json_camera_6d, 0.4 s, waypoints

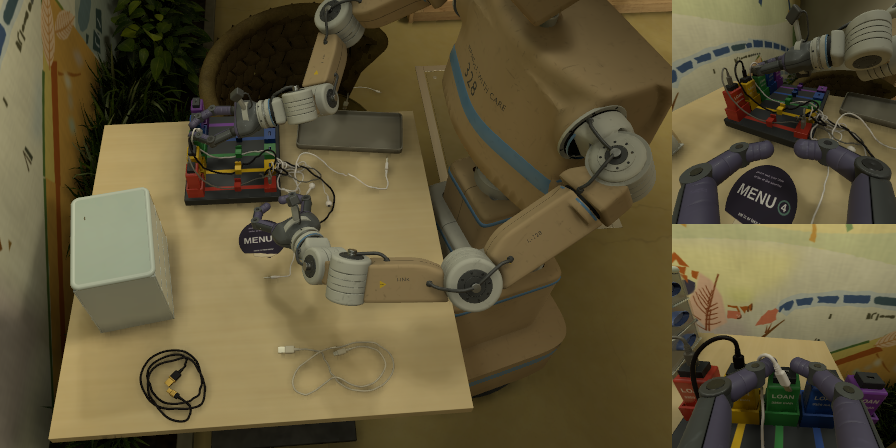R -304 -205 1368, -97 18 15, -7 -84 53, 12, tips 0 -15 146, 0 14 146. L -127 -46 1273, -47 -50 72, 87 -40 29, 18, tips 0 17 130, 0 -17 131. Base. Camera 1124, 1 -57 -82
{"right": {"position": [-0.304, -0.205, 1.368], "rotation": [-0.225, -0.508, -0.831, -0.070, -0.842, 0.534], "gripper": 0.012, "thumb": [0.000, -0.015, 0.146], "index": [0.000, 0.014, 0.146]}, "left": {"position": [-0.127, -0.046, 1.273], "rotation": [-0.142, -0.767, -0.626, 0.872, -0.396, 0.288], "gripper": 0.018, "thumb": [0.000, 0.017, 0.130], "index": [0.000, -0.017, 0.131]}, "base": [0.000, 0.000, 0.000]}

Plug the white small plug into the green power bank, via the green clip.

{"right": {"position": [-0.295, -0.207, 1.366], "rotation": [-0.233, -0.386, -0.893, -0.055, -0.911, 0.408], "gripper": 0.014, "thumb": [0.000, -0.015, 0.146], "index": [0.000, 0.015, 0.146]}, "left": {"position": [-0.127, -0.046, 1.273], "rotation": [-0.142, -0.766, -0.627, 0.872, -0.396, 0.287], "gripper": 0.017, "thumb": [0.000, 0.017, 0.130], "index": [0.000, -0.018, 0.131]}, "base": [0.000, 0.000, 0.000]}
